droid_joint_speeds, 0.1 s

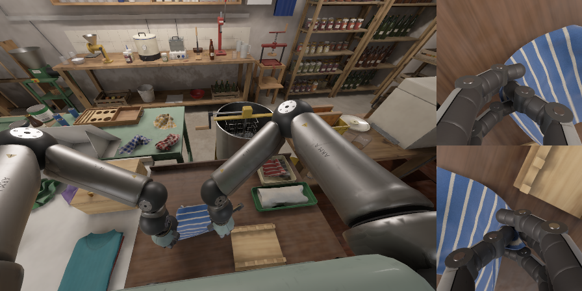R joints 90 4 -125 122 -64 -19 -4, 307 -44 99, 5 -5 -100, -88 -48 -2, 0, tips 0 -3 144, 23 -4 142, 0 12 150, -23 -4 143. L joints 89 29 -126 136 -66 -28 -17, 292 160 111, 4 3 -100, 88 -47 2, 0, tips 0 3 143, 23 7 143, 0 -12 150, -23 6 143. Torso joints 853. Base. Camera 135 -8 780, 68 -8 -73, -11 -99 0

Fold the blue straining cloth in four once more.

[-0.12, -0.20, -0.08, 0.07, -0.10, -0.27, 0.32, 1.00, 0.000, 0.000, 0.000, 0.000, 0.000, 0.000, 0.000, 0.000, 0.000, 0.000, 0.000, 0.000, -0.17, 0.06, -0.09, 0.07, 0.13, -0.32, -0.06, 1.00, 0.000, 0.000, 0.000, 0.000, 0.000, 0.000, 0.000, 0.000, 0.000, 0.000, 0.000, 0.000, 0.000, 0.000, 0.000, 0.00]
